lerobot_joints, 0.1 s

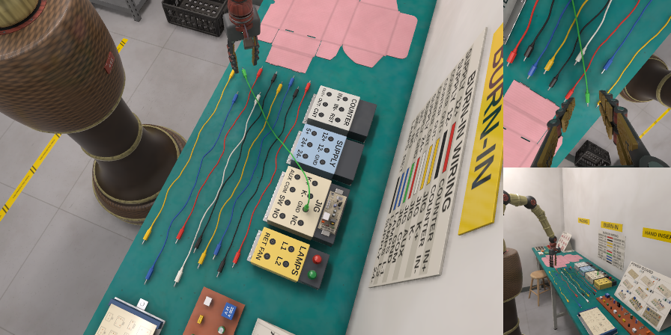R joints -10 27 59 67 4 28 -106, 575 104 82, -2 3 -100, -93 -38 1, 50. Torso joints 409. Base. Camera 711 -587 895, -8 38 -92, 99 11 -5
{"j1.pos": -9.7, "j2.pos": 27.4, "j3.pos": 58.6, "j4.pos": 67.1, "j5.pos": 4.3, "j6.pos": 27.6, "j7.pos": -106.1, "grip.pos": 38, "t1.pos": 408.6, "forward.pos": 0.0, "left.pos": 0.0, "turn_left.pos": 0.0}

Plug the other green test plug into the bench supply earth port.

{"j1.pos": -9.8, "j2.pos": 28.1, "j3.pos": 58.7, "j4.pos": 66.7, "j5.pos": 4.3, "j6.pos": 27.2, "j7.pos": -106.1, "grip.pos": 14, "t1.pos": 408.6, "forward.pos": 0.0, "left.pos": -0.1, "turn_left.pos": 0.0}
